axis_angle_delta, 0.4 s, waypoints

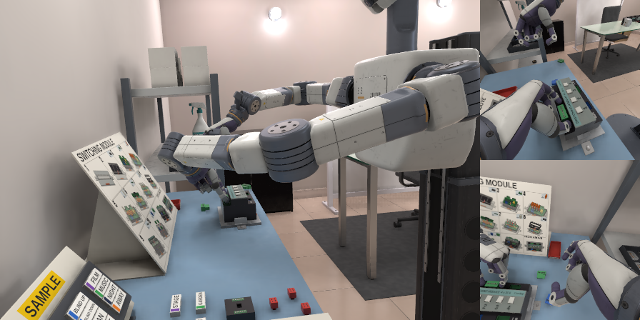R 516 -299 165, 12 48 -87, 97 -25 0, 33, tips 15 13 110, 15 80 111, 7 43 74, -9 40 66, -22 39 60. L 505 -116 78, -53 -4 -85, 0 100 -5, 27, tips 16 -18 125, 15 -75 125, 6 -43 67, -10 -41 58, -22 -40 53. Base. Camera 560 860 351, -11 -98 -18, -99 12 -6

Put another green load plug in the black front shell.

right position: 0.0 0.0 0.0; thumb: 0.0 0.0 0.0; index: 0.0 0.0 0.0; middle: 0.0 0.0 0.0; ring: 0.0 0.0 0.0; little: 0.0 0.0 0.0
left position: 0.0 0.0 0.5; gripper: 2.6; thumb: 0.0 0.0 0.0; index: 0.0 -0.1 0.0; middle: 0.0 0.0 0.7; ring: 0.0 0.1 0.8; little: 0.1 0.1 0.6
base: 0.0 0.0 0.0
